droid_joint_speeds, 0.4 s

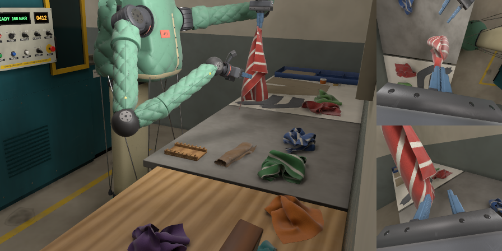R joints 29 39 -49 136 40 -42 12, 584 45 1061, 45 85 -28, 88 -47 1, 41. L joints 100 55 -76 127 108 -104 -16, 573 212 1295, 0 0 -100, -100 0 0, 2. Torso joints 757. Base. Camera 1228 -1631 1393, -48 82 -32, 86 51 2

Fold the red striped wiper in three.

[-0.52, -0.51, 0.16, 0.14, -1.11, -0.21, 0.29, 0.66, 0.00, 0.00, 0.00, 0.00, 0.00, 0.00, 0.00, 0.99, 0.000, 0.000, 0.000, 0.000]
